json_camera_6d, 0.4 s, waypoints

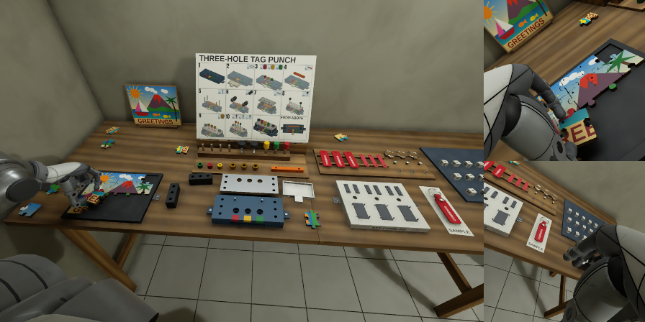R 578 186 295, 0 74 67, 34 -63 70, 104, tips 9 -10 133, 25 112 135, 7 113 135, -11 113 131. L -450 100 646, 9 75 66, -20 66 -72, 20, tips 15 -25 123, 18 -74 124, 7 -49 68, -11 -46 60. Base. Head 28 42. Camera 1385, 0 -75 -67
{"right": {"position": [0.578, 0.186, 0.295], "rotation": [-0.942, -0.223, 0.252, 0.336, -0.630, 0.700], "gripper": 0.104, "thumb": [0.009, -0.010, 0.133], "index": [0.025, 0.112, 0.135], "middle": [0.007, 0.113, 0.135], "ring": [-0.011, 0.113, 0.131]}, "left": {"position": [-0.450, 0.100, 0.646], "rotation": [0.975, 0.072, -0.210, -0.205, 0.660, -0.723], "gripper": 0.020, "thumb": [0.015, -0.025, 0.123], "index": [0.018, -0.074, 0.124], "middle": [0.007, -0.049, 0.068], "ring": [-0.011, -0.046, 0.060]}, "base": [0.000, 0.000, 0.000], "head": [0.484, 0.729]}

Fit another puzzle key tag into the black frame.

{"right": {"position": [0.578, 0.186, 0.295], "rotation": [-0.942, -0.223, 0.251, 0.336, -0.629, 0.701], "gripper": 0.104, "thumb": [0.009, -0.010, 0.133], "index": [0.025, 0.112, 0.135], "middle": [0.007, 0.113, 0.135], "ring": [-0.011, 0.113, 0.131]}, "left": {"position": [-0.457, 0.127, 0.630], "rotation": [0.994, -0.093, -0.048, 0.027, 0.671, -0.741], "gripper": 0.005, "thumb": [0.016, -0.036, 0.119], "index": [0.019, -0.063, 0.120], "middle": [0.007, -0.048, 0.069], "ring": [-0.011, -0.045, 0.061]}, "base": [0.000, 0.000, 0.000], "head": [0.484, 0.729]}
